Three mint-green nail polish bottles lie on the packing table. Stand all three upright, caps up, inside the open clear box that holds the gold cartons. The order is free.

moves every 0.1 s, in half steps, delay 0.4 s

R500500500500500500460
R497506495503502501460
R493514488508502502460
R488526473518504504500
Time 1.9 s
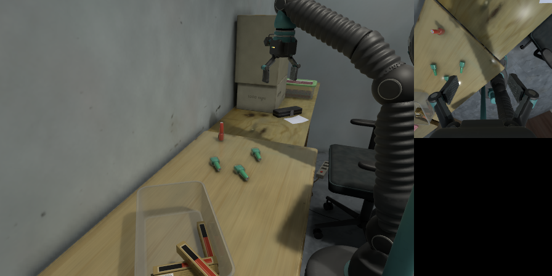C523 R560547482500600500593500537096e615536418

R480540458526508507500
R477550449532510508460
R475554448534512509460
R474554446534512509477
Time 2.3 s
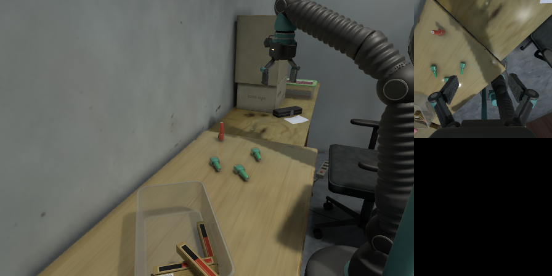C523 R559548481499600502593500536096e617536416

R473554444534512509500
R474554443534510509500
R473554444532510510500
R474554446532512510500
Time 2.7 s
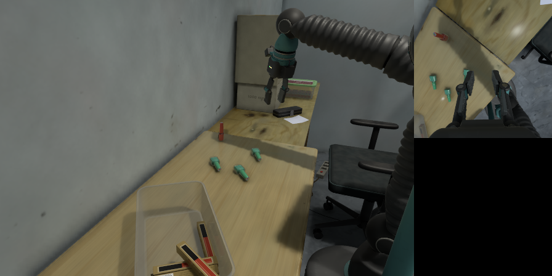C523 R554560470496596527596497527034e629534402

R474554446533512507500
R474552446533512507500
R474552446532510508500
R480548454527508508500
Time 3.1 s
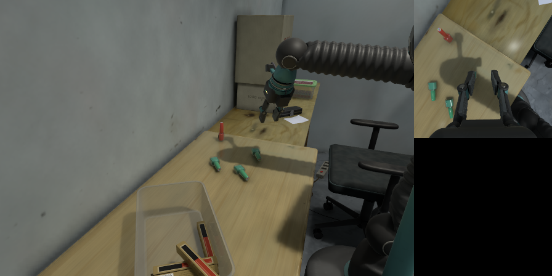C523 R548572458493586550598497519034e642535397

R485538467519508506500
R491526482511506503500
R496514493
R501506497
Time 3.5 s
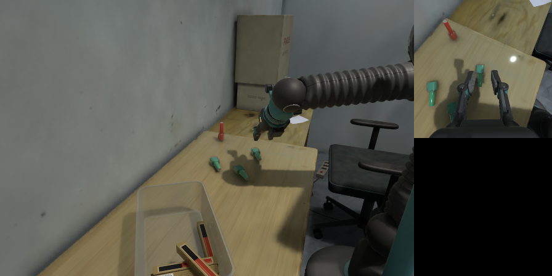C523 R543583447494571570599498510034e643535401

hold
hold
R501504502
R500518509
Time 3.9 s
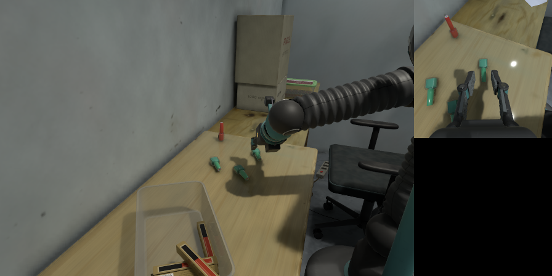C523 R541587443495565576600500507034e640535403

R499534514
R499542514
R499540512
R501528506
R499518503
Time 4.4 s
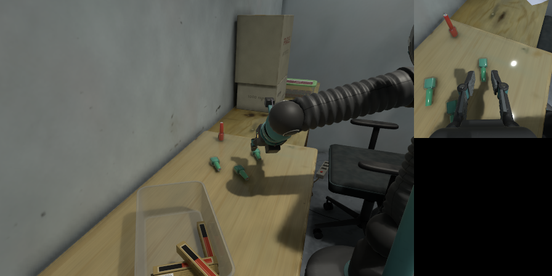C523 R541589444495565575600500507034e639535402

hold
R500504500
hold
hold
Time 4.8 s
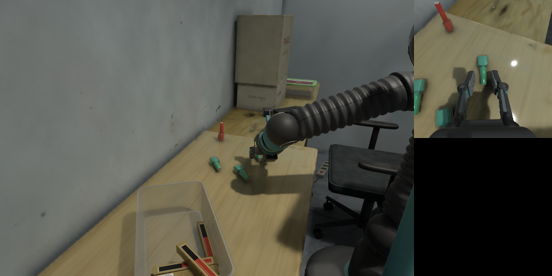C523 R541597446495565575600500507034e637534402

hold
R500498500500500500466
hold
hold
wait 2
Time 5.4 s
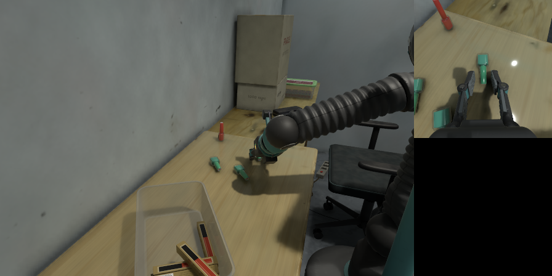C523 R541598446495565575600500507034e637534402

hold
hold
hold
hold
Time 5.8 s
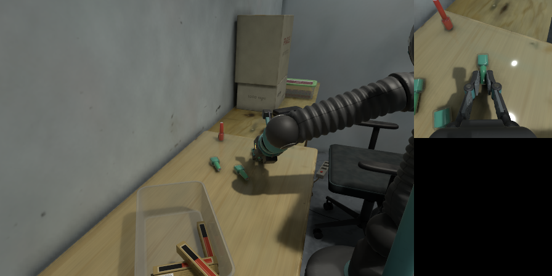C523 R541598446495565575600500507013e637534402

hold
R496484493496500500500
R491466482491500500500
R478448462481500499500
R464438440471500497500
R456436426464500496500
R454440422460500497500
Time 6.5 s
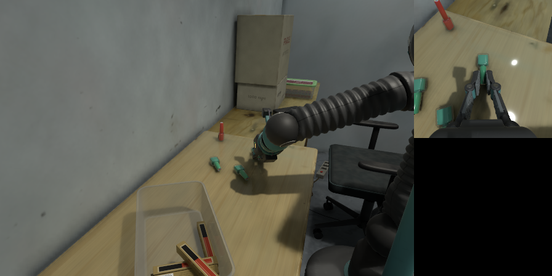C523 R540596445495567574600500507012e637534402

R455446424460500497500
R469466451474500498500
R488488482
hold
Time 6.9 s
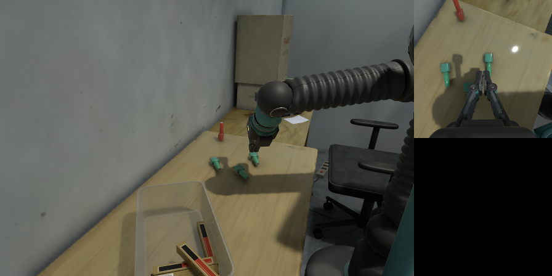C523 R533583432496581558600500507000e633534402

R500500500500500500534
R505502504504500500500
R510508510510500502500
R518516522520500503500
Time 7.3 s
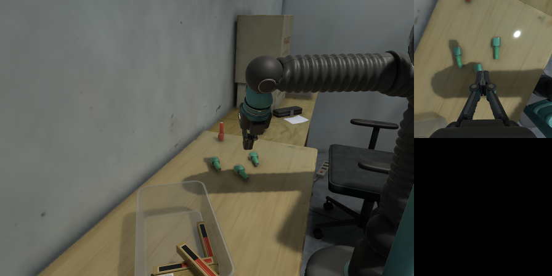C523 R528577424497589545600500507000e626534402

R526524532529502503500
R531528538535502502500
R534528539538502503500
R529526532530502502500
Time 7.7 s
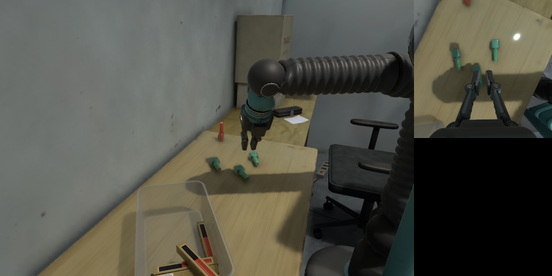C523 R529578426497587550600500507021e627534402

R522522525523502501500
R512516514514500501500
R506510506
R503504501
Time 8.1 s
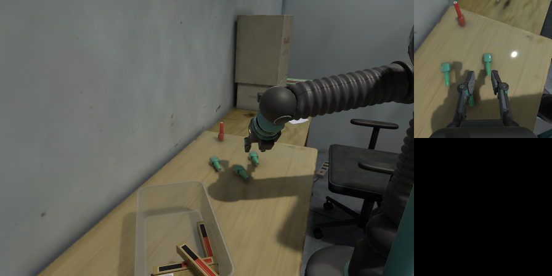C523 R536584433496572570600500506034e633534403

hold
hold
R500500500
hold
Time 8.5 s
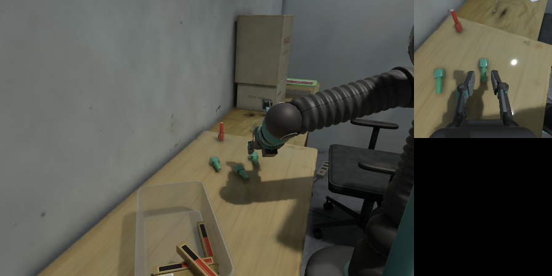C523 R538587436495566575600500506034e635534403

R499506503500502500500
R500522509
R500536516
R500542516
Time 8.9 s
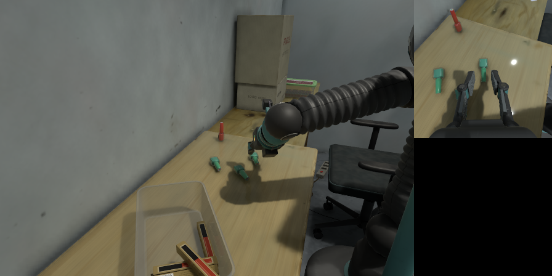C523 R538588436495566575600500506034e635534403

R499538512
R500528504
R501516502
R500506500
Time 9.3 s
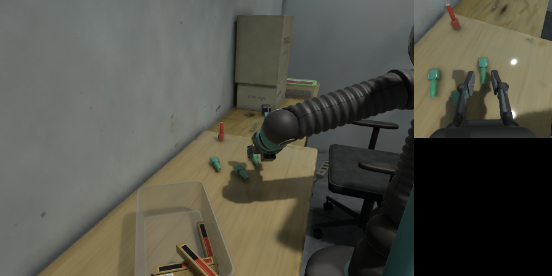C523 R538593438496566575600500505034e634534403

R500502500
hold
hold
R500500500500502500466
